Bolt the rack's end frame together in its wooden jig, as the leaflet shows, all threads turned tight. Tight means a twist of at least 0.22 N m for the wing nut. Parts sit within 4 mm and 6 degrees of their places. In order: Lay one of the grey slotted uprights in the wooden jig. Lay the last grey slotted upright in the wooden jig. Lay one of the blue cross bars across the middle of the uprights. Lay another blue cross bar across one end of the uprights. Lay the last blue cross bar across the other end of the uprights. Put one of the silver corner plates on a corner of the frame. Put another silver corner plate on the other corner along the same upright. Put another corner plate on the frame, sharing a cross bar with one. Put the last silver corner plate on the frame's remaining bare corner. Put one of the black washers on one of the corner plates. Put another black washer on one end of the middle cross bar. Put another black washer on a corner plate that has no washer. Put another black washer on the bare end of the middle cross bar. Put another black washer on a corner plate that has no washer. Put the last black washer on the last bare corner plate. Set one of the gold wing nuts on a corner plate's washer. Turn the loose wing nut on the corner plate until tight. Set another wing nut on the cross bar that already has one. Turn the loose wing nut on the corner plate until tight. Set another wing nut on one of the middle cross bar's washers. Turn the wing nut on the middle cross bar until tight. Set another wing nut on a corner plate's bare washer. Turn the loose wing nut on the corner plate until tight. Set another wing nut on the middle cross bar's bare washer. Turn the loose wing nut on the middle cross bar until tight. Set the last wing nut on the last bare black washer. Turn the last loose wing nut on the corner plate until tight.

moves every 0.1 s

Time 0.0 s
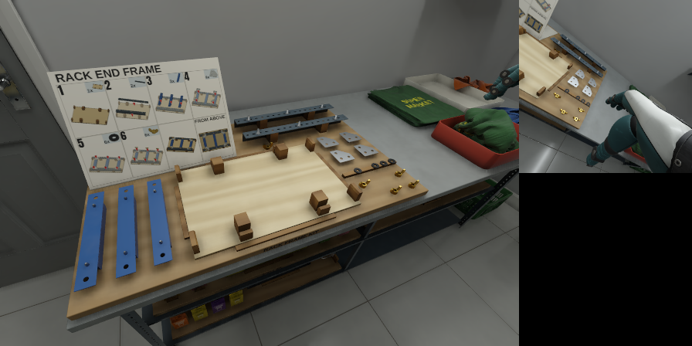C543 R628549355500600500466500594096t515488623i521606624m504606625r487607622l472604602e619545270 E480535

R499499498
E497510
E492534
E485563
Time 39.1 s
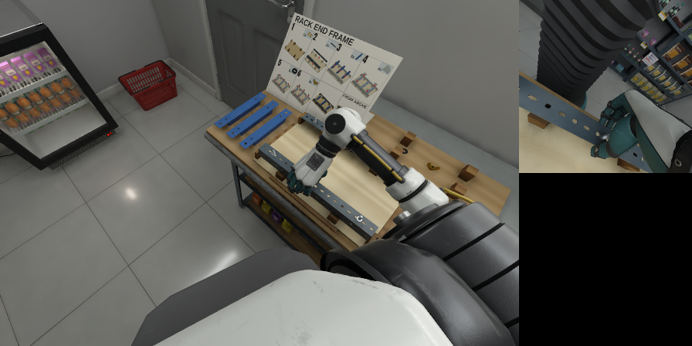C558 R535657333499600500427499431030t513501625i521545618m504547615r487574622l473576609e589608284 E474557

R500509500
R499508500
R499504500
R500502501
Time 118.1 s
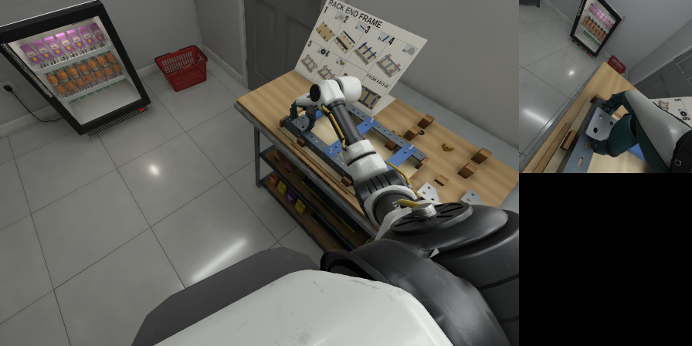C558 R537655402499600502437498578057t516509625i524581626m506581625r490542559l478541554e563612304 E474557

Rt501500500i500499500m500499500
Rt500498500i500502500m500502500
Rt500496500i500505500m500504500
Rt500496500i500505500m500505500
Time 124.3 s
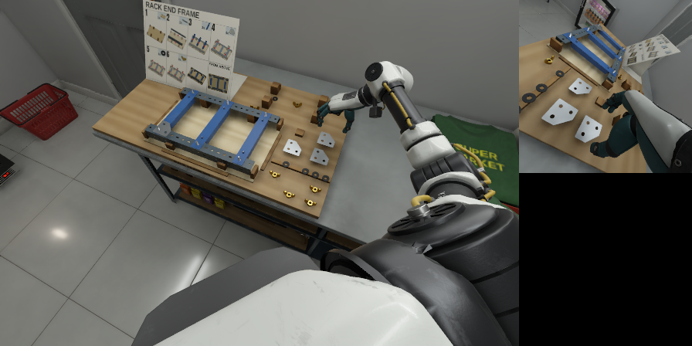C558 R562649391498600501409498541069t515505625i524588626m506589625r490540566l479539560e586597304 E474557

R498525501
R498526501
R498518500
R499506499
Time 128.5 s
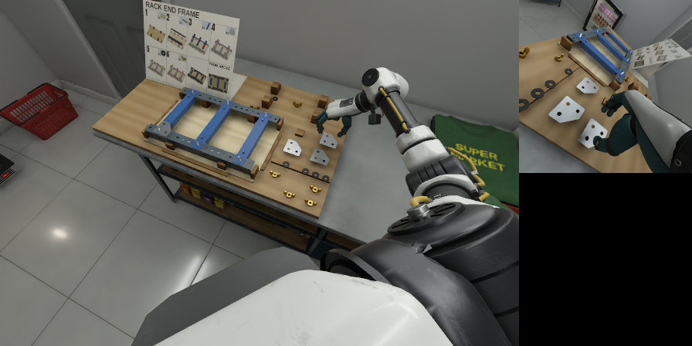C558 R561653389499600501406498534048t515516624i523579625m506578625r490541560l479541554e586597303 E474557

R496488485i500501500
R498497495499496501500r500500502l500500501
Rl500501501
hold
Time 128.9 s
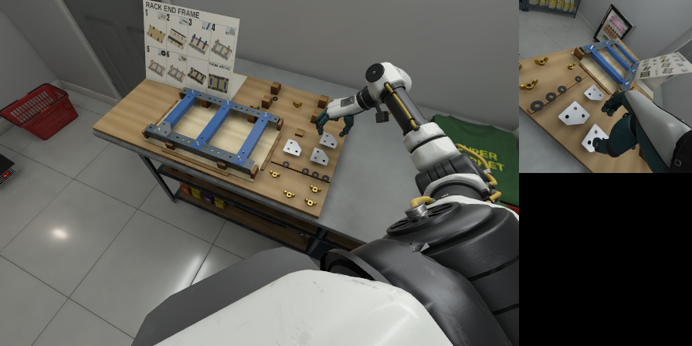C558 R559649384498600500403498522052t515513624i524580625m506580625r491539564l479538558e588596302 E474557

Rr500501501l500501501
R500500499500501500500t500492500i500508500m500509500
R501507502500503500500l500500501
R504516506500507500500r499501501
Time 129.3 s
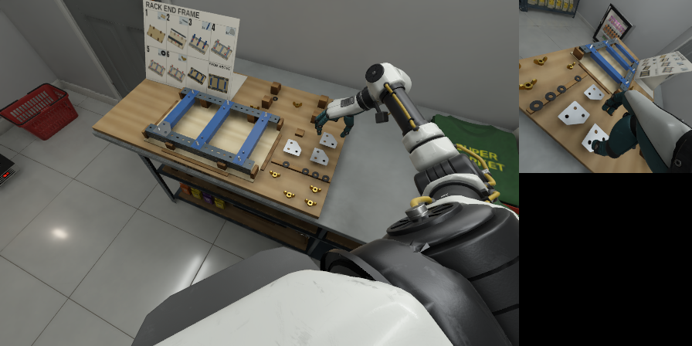C558 R560650385498600500403498524064t515508624i524586626m506587625r491540565l479539559e587596303 E474557

R506524512500513500500i500502500m500502500
R509526514501516499500
R507518512501514499500
R505508508501509499500
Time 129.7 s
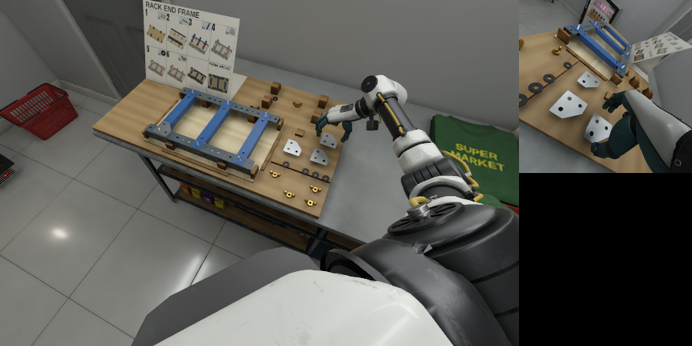C558 R563660389498600500409498541068t515505624i524588626m506589625r490540566l479539560e583600303 E474557

hold
R500499500
hold
hold
R500505499
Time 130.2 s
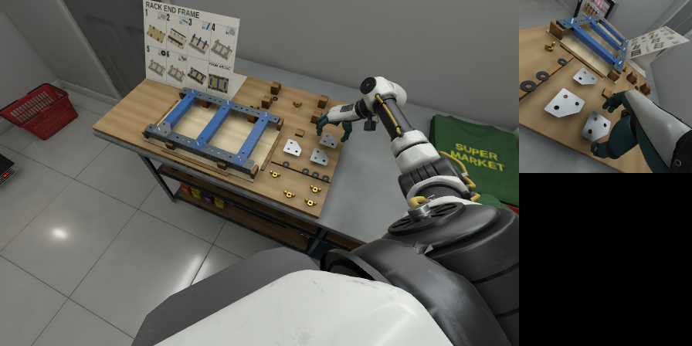C558 R563661391498600501410498544068t515505624i524588626m506589625r490540566l479539560e582600304 E474557

R500512499
R499517499
R499514499
R499508498
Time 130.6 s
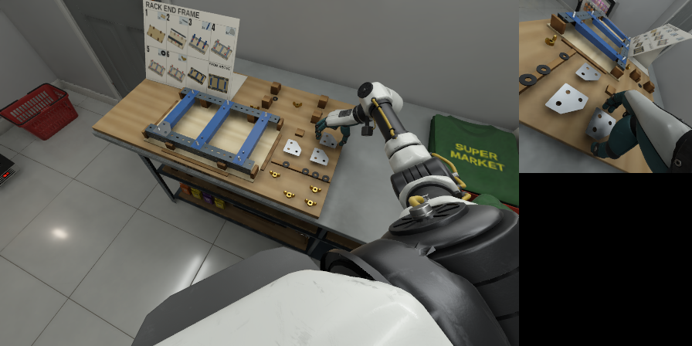C558 R563667391498600501410498544068t515505624i524588626m506589625r490540566l479539560e579602305 E474557

R499502498
R499499498
hold
hold
Rt500507500i500496500m500495500
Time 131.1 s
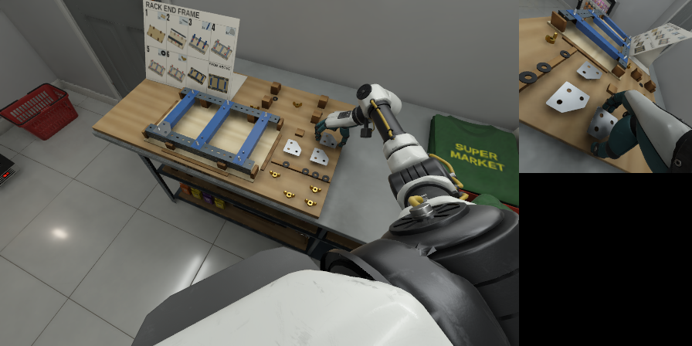C558 R563668391498600501410498544068t515505624i524588626m506589625r490540566l479539560e578602305 E474557

hold
Rt500506500i500496500m500495500
Rt500503500i500496500m500495500
Rt500501500i500499500m500499500
Rt500506500i500499500m500498500r500500498l500501498
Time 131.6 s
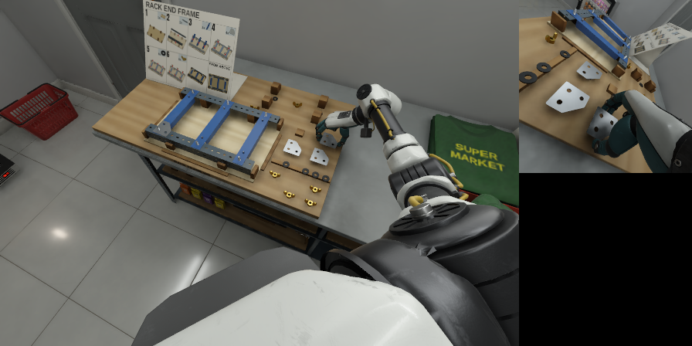C558 R563668391498600501410498544058t515510624i524584626m506583625r490540566l479539560e578602305 E474557

Rt500507500r500500497l501500497
Rt500507500i500498500m500497500l501500497
Ri500497500r500500497l501500497
Rr500500497
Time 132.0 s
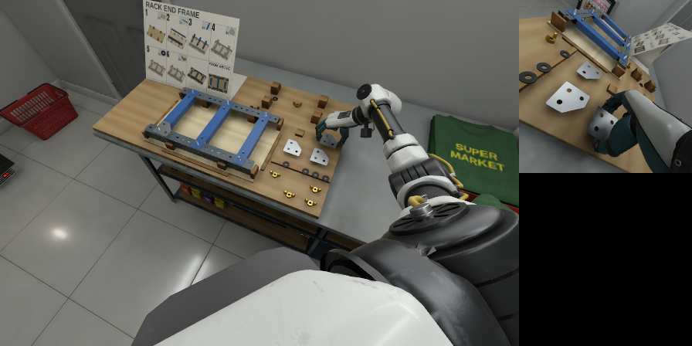C558 R563668391498600501410498544057t515512624i524584626m506584626r490540562l479539556e578602305 E474557

Rl500501498
hold
R499496499r500501498l500501499
R499495499
R499492499
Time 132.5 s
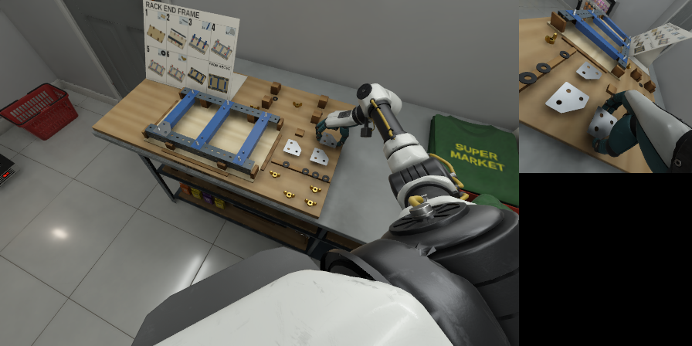C558 R563667391498600501410498544057t515512624i524584626m506584626r490541560l479541554e578602305 E474557

R499488498
R499480497
R499472495500498500500
R496462488500491500500
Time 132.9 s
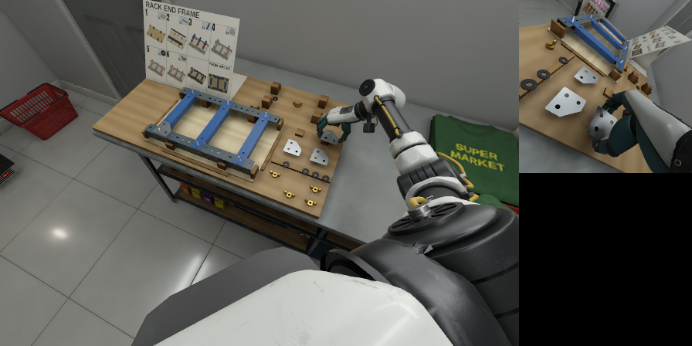C558 R563662391499600501410498544057t515512624i524584626m506584626r490541559l478541554e582600303 E474557

R493457481500485500500
R491466474500480500500
R489481471500478500500
R488493469499477501500
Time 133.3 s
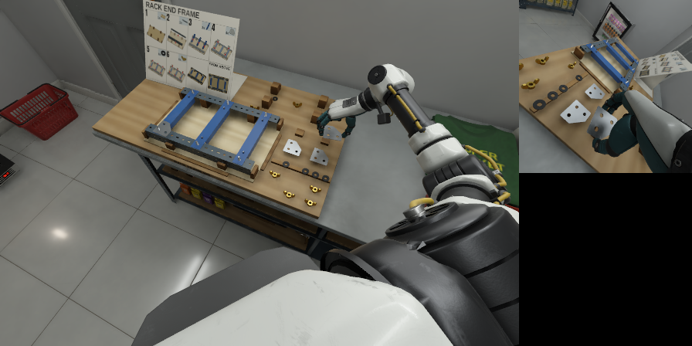C558 R561649383499600501403499524057t515512624i524584626m506584626r490541559l479541554e591594300 E474557

R489497470499477501500
R489498470499476500500
R489498470500476500500
R488498470500476500500
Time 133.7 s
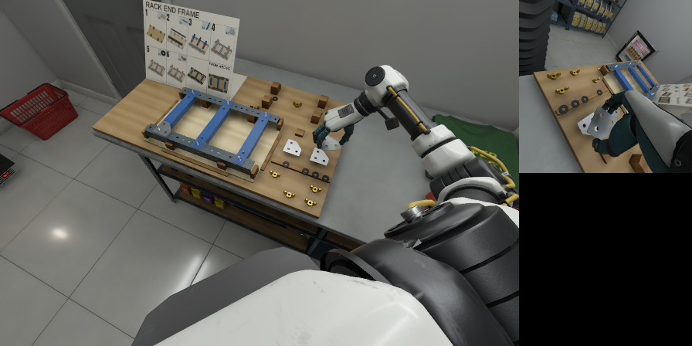C558 R556648370499600500401499488057t515512624i524584626m507584626r490541559l479541554e593594298 E474557

R489498470500477500500
R489498471499477500500
R489499471499478500500
R491499477499482500500
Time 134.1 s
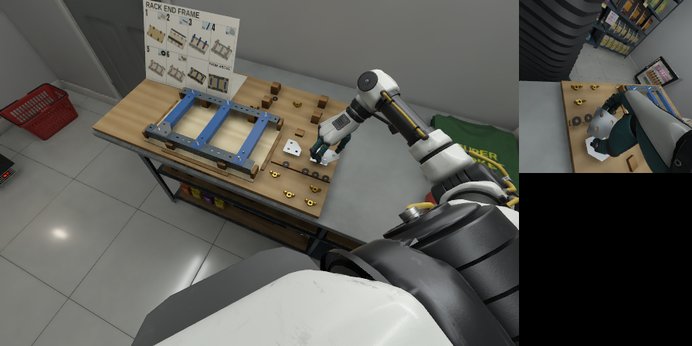C558 R552648359498600500409499458057t515512624i524584626m507584626r490541559l479541554e593595297 E474557

R494499483500488500500
R497498491500494500500
hold
R499498499499499500500
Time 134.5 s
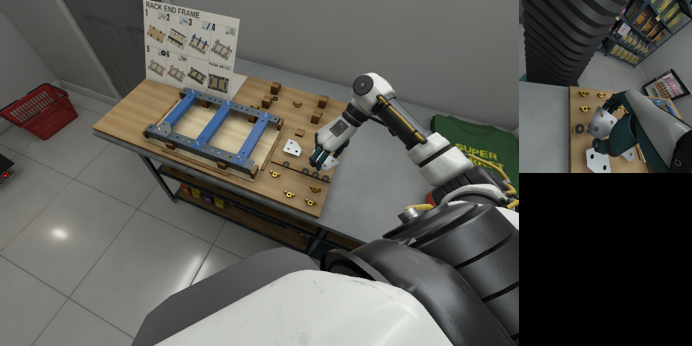C558 R551648355499600500414499448057t515512624i524584626m507584626r490541559l479541554e594596296 E474557

hold
hold
hold
hold
Rt501506500i499497500r500501499
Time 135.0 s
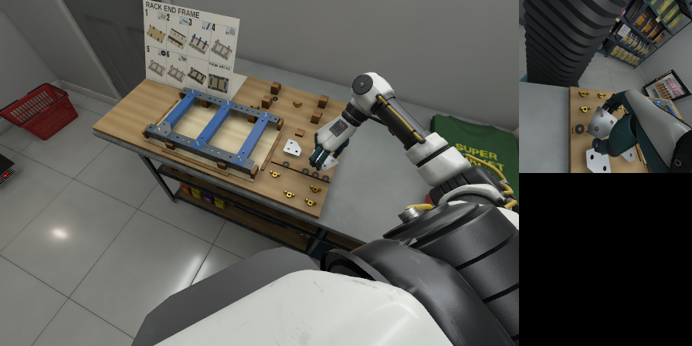C558 R550648355499600499415498448057t515512624i524584626m507584626r490541559l479541554e593596296 E474557

R498499500
hold
hold
hold
B500500501
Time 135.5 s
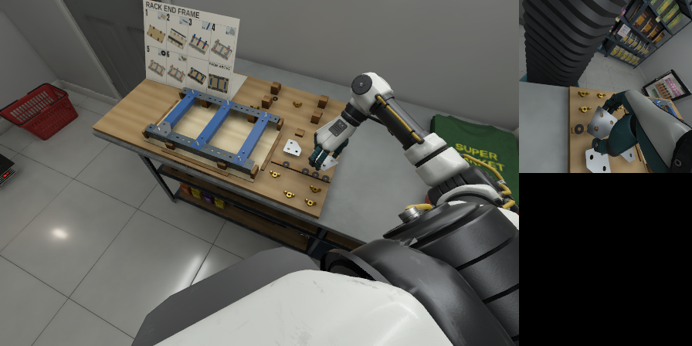C558 R550648355499600499415498448057t515512625i523584626m506584626r490542559l479541554e593597296 E474557

B500499507
B499498519
B498496533
B498494546
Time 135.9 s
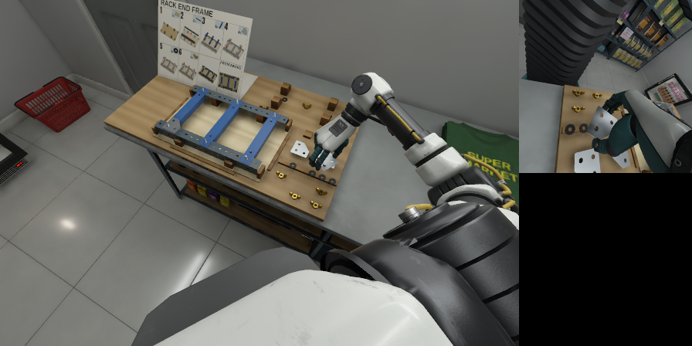C558 R550648355499600499415498448057t515512625i523584626m506584626r490542559l479541554e594597295 E474557

B498492557
B498491567
B497491573
B497490578
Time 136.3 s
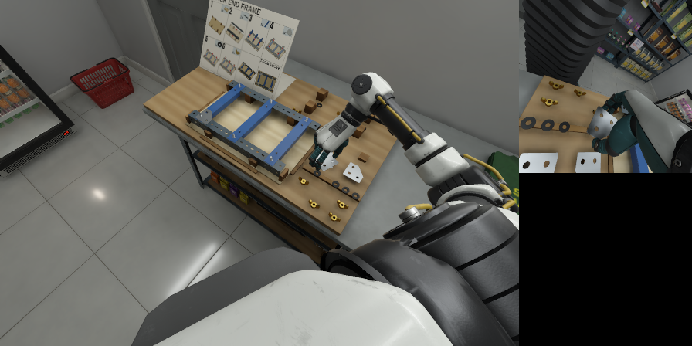C558 R550648355498600499415498448057t515512625i523584626m506584626r490542559l479541554e594597293 E474557

B497490578
B498490577
B498490573
B498491567
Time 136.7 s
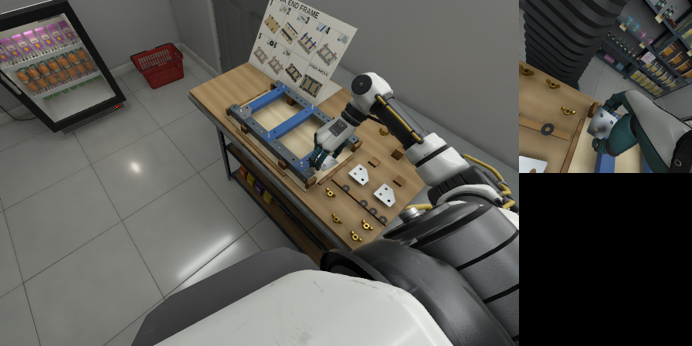C558 R550648355499600499415498448057t515512625i523584626m506584626r490542559l479541554e592597296 E474557

B498493558
B498494547
Rt499506500i501497500m500497499 B498495535
B499497520
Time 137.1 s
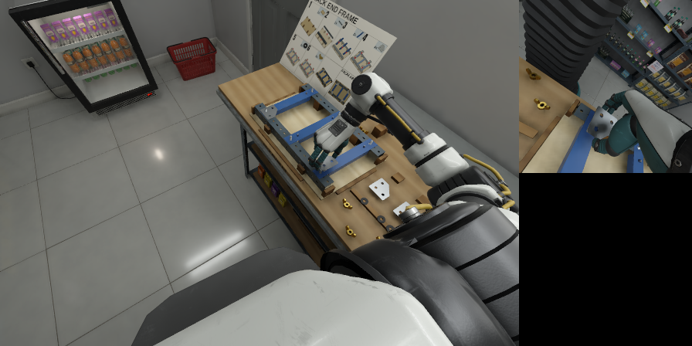C558 R550648355499600499415498448057t515512625i524584626m506584625r490542559l479541554e593597295 E474557

hold
hold
hold
R500505498500501500500
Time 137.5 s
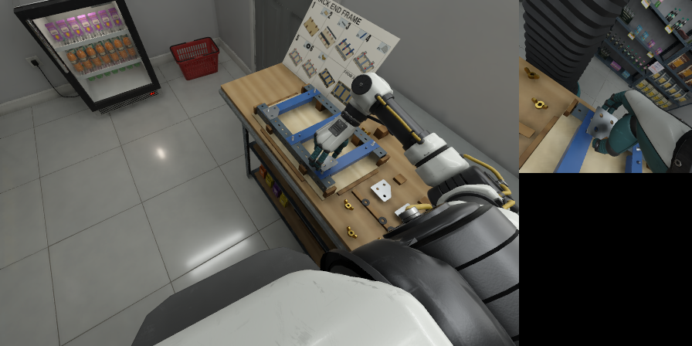C558 R550648355499600499415498448057t514512625i524584626m507584625r490542559l479541554e593597296 E474557

R502512497500503501500
R502511496
hold
hold
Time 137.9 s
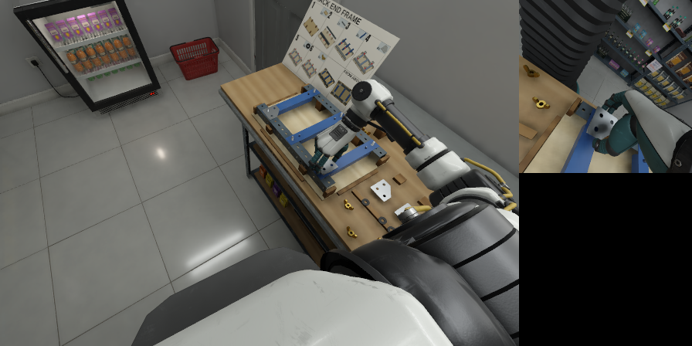C558 R551652354498600499413497450057t514512625i524584626m507584625r490542559l479541554e593597294 E474557

hold
Rt501506500i499498500
R499499500
R499500500499499499500
R498502500498498499500
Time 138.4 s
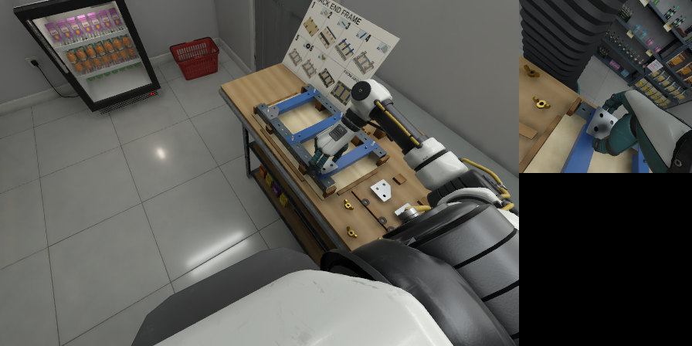C558 R551652354498600498414497449057t515512625i524584626m507584625r490542559l479541554e592598295 E474557

R497502500
R497501500
R498501499
hold
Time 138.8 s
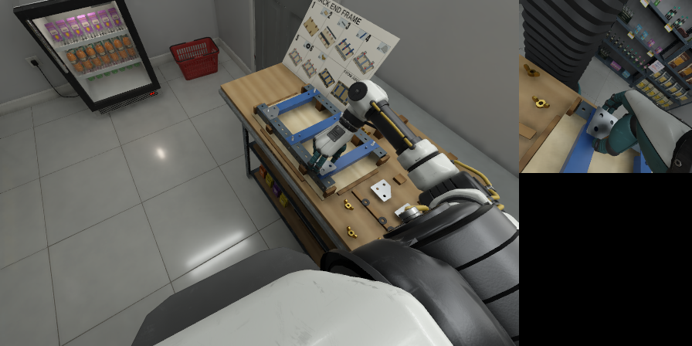C558 R550654354498600497414497448057t515512625i524584626m507584625r490542559l479541554e590600295 E474557

R499500499
R499500499
hold
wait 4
R500500500
